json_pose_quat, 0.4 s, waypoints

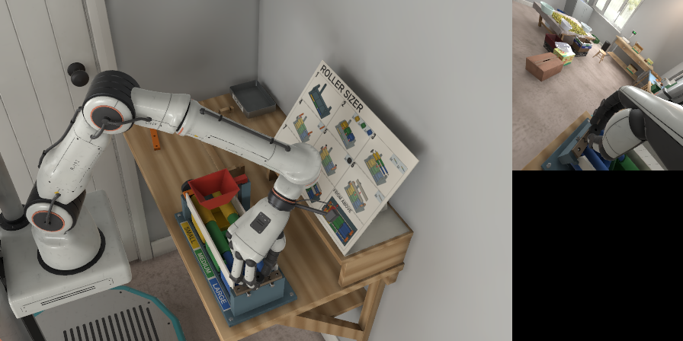R 455 -302 120, -1 1 -100, -94 -34 0, 19, tips 22 47 175, 33 88 177, 9 87 177, -14 58 82, -30 58 75. Base. Camera 135 -995 1232, 28 65 -71, 92 -39 2
{"arm": {"position": [0.455, -0.302, 0.120], "rotation": [0.002, -0.820, 0.572, 0.005], "gripper": 0.019, "thumb": [0.022, 0.047, 0.175], "index": [0.033, 0.088, 0.177], "middle": [0.009, 0.087, 0.177], "ring": [-0.014, 0.058, 0.082], "little": [-0.030, 0.058, 0.075]}, "base": [0.000, 0.000, 0.000]}

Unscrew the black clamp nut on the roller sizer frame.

{"arm": {"position": [0.453, -0.302, 0.121], "rotation": [0.000, -0.986, 0.167, 0.001], "gripper": 0.005, "thumb": [0.023, 0.061, 0.171], "index": [0.032, 0.080, 0.175], "middle": [0.009, 0.083, 0.175], "ring": [-0.015, 0.061, 0.080], "little": [-0.030, 0.059, 0.073]}}
